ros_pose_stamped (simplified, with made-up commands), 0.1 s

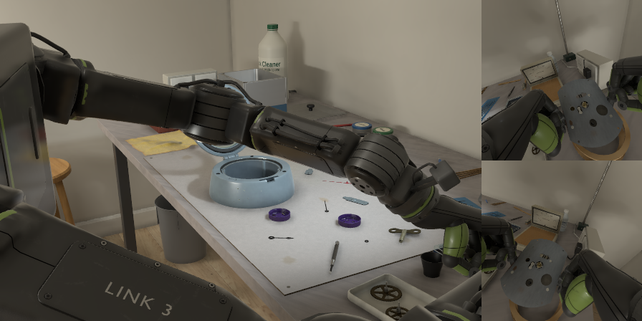R 675 -64 121, 0 39 -92, 98 20 8, 0, tips 21 44 81, 17 46 124, 6 44 74, -10 40 66, -22 39 59. L 648 47 122, 18 -34 -92, -96 -28 -8, 0, tips 21 -44 80, 17 -47 124, 6 -43 75, -10 -40 66, -22 -39 59. Base. Camera 234 -595 554, 14 93 -33, 99 -16 -4
right_pose: {position: {x: 0.6745, y: -0.0638, z: 0.1210}, orientation: {x: -0.615, y: -0.763, z: -0.154, w: 0.127}}
right_gripper: {position: 0.0000}
right_thumb: {thumb_x: 0.0214, thumb_y: 0.0441, thumb_z: 0.0805}
right_index: {index_x: 0.0175, index_y: 0.0463, index_z: 0.1240}
right_middle: {middle_x: 0.0058, middle_y: 0.0440, middle_z: 0.0743}
right_ring: {ring_x: -0.0102, ring_y: 0.0399, ring_z: 0.0664}
right_little: {little_x: -0.0224, little_y: 0.0389, little_z: 0.0594}
left_pose: {position: {x: 0.6482, y: 0.0468, z: 0.1219}, orientation: {x: 0.779, y: -0.595, z: 0.180, w: 0.084}}
left_gripper: {position: 0.0000}
left_thumb: {thumb_x: 0.0210, thumb_y: -0.0440, thumb_z: 0.0802}
left_index: {index_x: 0.0173, index_y: -0.0471, index_z: 0.1242}
left_middle: {middle_x: 0.0059, middle_y: -0.0433, middle_z: 0.0745}
left_ring: {ring_x: -0.0101, ring_y: -0.0400, ring_z: 0.0663}
left_little: {little_x: -0.0224, little_y: -0.0388, little_z: 0.0595}
base: {forward: 0.0000, left: 0.0000, turn_left: 0.000}

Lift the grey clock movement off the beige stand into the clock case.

right_pose: {position: {x: 0.6730, y: -0.0577, z: 0.1256}, orientation: {x: -0.612, y: -0.764, z: -0.158, w: 0.128}}
right_thumb: {thumb_x: 0.0213, thumb_y: 0.0440, thumb_z: 0.0812}
right_index: {index_x: 0.0173, index_y: 0.0461, index_z: 0.1237}
right_middle: {middle_x: 0.0058, middle_y: 0.0440, middle_z: 0.0742}
right_ring: {ring_x: -0.0102, ring_y: 0.0399, ring_z: 0.0666}
right_little: {little_x: -0.0223, little_y: 0.0389, little_z: 0.0594}
left_pose: {position: {x: 0.6478, y: 0.0416, z: 0.1255}, orientation: {x: 0.776, y: -0.598, z: 0.182, w: 0.085}}
left_thumb: {thumb_x: 0.0206, thumb_y: -0.0445, thumb_z: 0.0798}
left_index: {index_x: 0.0167, index_y: -0.0490, index_z: 0.1249}
left_middle: {middle_x: 0.0058, middle_y: -0.0431, middle_z: 0.0744}
left_ring: {ring_x: -0.0100, ring_y: -0.0407, ring_z: 0.0667}
left_little: {little_x: -0.0223, little_y: -0.0388, little_z: 0.0594}
base: {forward: 0.0038, left: 0.0008, turn_left: 0.019}
